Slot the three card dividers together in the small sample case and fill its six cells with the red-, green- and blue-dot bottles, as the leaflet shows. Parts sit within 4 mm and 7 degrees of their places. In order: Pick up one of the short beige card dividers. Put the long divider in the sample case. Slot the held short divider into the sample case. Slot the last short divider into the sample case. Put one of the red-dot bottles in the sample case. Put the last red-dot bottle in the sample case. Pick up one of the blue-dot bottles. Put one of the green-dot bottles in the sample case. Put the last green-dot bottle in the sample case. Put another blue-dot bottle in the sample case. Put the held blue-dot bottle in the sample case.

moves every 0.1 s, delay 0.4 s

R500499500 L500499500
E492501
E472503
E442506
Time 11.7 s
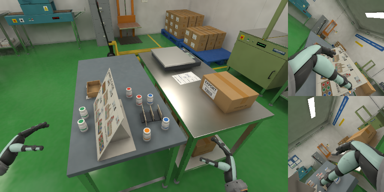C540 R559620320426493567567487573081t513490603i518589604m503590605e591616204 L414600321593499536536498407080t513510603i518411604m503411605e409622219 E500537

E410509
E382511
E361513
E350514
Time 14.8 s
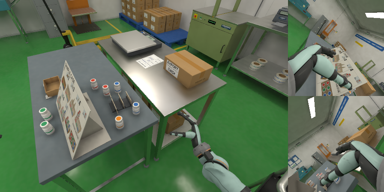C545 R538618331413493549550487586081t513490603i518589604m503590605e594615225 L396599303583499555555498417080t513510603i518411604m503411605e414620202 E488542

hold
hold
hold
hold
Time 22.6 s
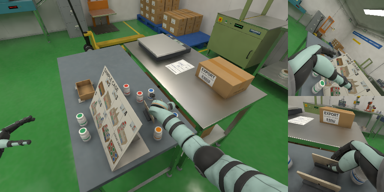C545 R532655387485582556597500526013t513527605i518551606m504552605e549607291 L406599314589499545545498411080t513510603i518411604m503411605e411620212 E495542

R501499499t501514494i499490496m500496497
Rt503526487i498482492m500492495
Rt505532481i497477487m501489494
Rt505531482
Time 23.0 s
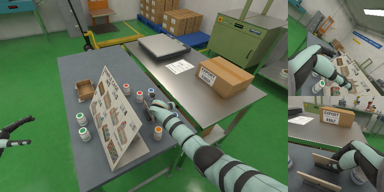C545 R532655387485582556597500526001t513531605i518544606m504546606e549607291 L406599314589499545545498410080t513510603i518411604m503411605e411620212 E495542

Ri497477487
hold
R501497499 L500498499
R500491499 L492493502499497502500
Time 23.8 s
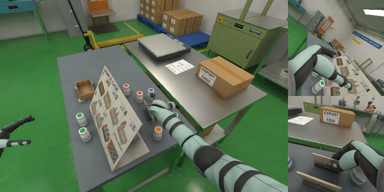C545 R532655387485582556597500526000t513534604i518542605m506545605e549607291 L406599314590499545545498410080t513510603i518411604m503411605e411620212 E495542

R502478499500488500500 L459474515495487508500e471484515
R504474498500484500500 L460475515494487507500e471481515
R504470498500482500500e531502498 L460475515494487507500e472479516
R504467497500482500500t506531482m498489493e532498501 L460475515494486507500e473478517
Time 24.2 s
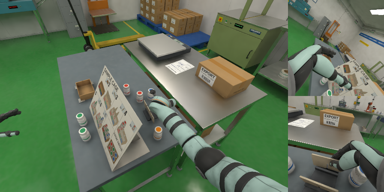C545 R532648387484582556596500527000t513534604i518542605m506545605e550608290 L394593319583509555556498417080t513510603i518411604m503410605e402616214 E495542

R505466496500482500500e529497501 L459475516493486507500e474476519
R505464495500481500500 L458475516493487506500
R505461494500481501500 L458476516493487506500
R505458492500482501500 L459476516493486506500
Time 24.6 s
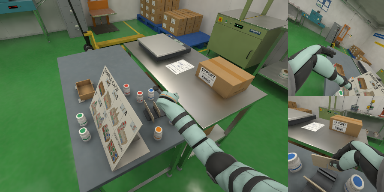C545 R532639387474582552589500545000t513534604i518542605m506545605e560610288 L378584326572521567568498427080t513510603i518411604m503410605e389608221 E495542

R505455490500482500500e523488506 L459476516492486505500
R504452488500482500500e523485508 L459477516492487505500
R503450485500482501500 L459478516492487505500
R500450481499483501500 L461481515492487505500
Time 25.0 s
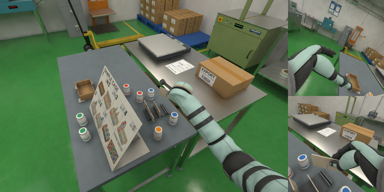C545 R533624385462582543574499568000t513534604i518542605m507545604e572608288 L359575333556534576581499441080t513510603i518411604m503410605e378596229 E495542

R496450479499485501500e512482512 L465484513493488504500
R489452478500486500500e511478515 L473488510494490503500
R481456478500487500500e504477518 L482492506496493502500
R473458482499489501500 L491496502497496501500
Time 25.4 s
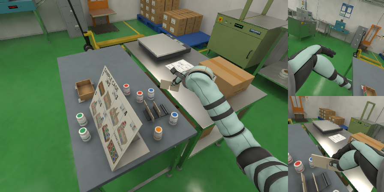C545 R534605380452582531553499585000t513534604i518542605m507545604e581603290 L340566341538547580590499457080t513510603i518411604m503410605e370582240 E495542

R468460487499491501500t507531482m497488494 L498498500
R470461490499493500500
R476463492499495500500
R485470493500496501500m497487493
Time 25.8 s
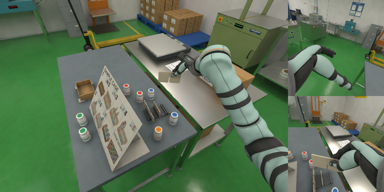C545 R529582369446582519530498595000t513534604i518542605m507545604e585595296 L324560347523556579596500472080t513510603i518411604m503410605e369572249 E495542

R493478494
R498488496m498489493
R500495497m501493496
Rm501495497
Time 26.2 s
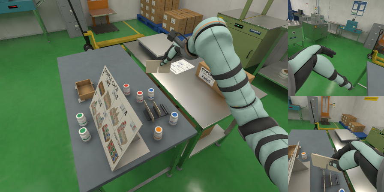C545 R516566364444582511520500598000t514534604i518542605m508544605e579583306 L324560347522558579596500473080t513510603i518411604m503410605e369572249 E495542

hold
Rm501493496
hold
L502497498
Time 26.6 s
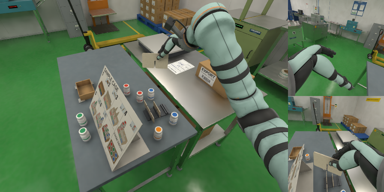C545 R513560363443582511518499598000t515534604i518543606m503543604e578579308 L324560347522558579596500473080t513510603i518411604m503410605e369572249 E495542

L503496498
Rm500492495
hold
hold
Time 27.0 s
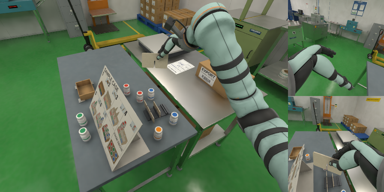C545 R513560363443582511518499598000t515534604i518543606m504544605e578579308 L324560347522558579596500473080t513510603i518411604m503410605e369572249 E495542

B500500499
B501497494
B502493485
R504499500 B503488475
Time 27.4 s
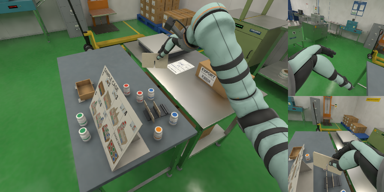C545 R513560363443582511518499598000t515534604i518543606m504544604e578579308 L324560347522558579596500473080t513510603i518411604m503410605e369571249 E495542

B505484466
B506479457
B506475449
Rt504530482m500492496 B507472442
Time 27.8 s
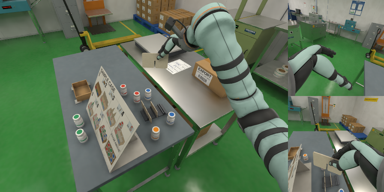C545 R514560363444582511518499598000t515534604i518543606m504544604e578579309 L325560347522557579596500473080t513510603i518411604m503410605e369571248 E495542

B508469436
B508467431
B508465426
B508463423
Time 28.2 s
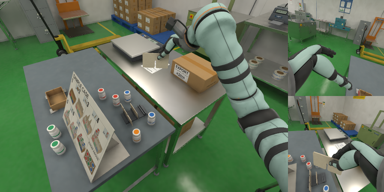C545 R514560363443582511518500598000t515534604i518543606m504544604e576579309 L325560347522558579596500473080t513510603i518411604m503410605e367571245 E495542

B509461421
B509461419
B509462420
B508462422
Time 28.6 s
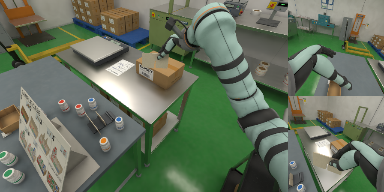C545 R514560363443582511518500598000t514534604i518543606m504544605e575579309 L324560347522558579596500473080t513510603i518411604m503410605e367571244 E495542

B508464425
L501497497 B508466429
B508468434
B507471440
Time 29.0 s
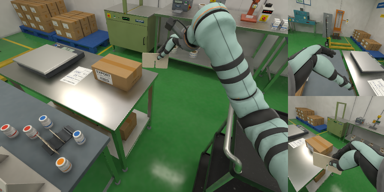C545 R513560362443582511518500598000t514534604i518543606m504544605e578579308 L324560347522558579596500473080t513510603i518411604m503410605e368571248 E495542

B506475447
B506478455
B505482463
B503487472
